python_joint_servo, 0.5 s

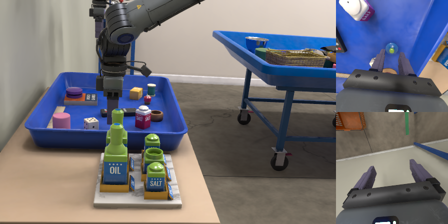R joints -1 -1 39 93 -15 -92 -24, 350 -469 167, 0 0 -100, 0 100 0, 94. L joints -17 41 -14 90 -50 -46 71, 250 377 66, 0 0 -100, 0 100 0, 39. Torso joints 714. Base. Camera 220 1375 441, -12 -94 -33, -99 10 8
right.servo_j([-0.017, -0.023, 0.683, 1.627, -0.262, -1.600, -0.422])
right.gripper.move(0.094)
left.servo_j([-0.300, 0.711, -0.250, 1.564, -0.877, -0.809, 1.237])
left.gripper.move(0.039)
torso.move(0.714)
base.move(0.000, 0.000, 0.000)

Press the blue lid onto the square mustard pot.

left.servo_j([-0.284, 0.694, -0.283, 1.506, -0.813, -0.791, 1.180])
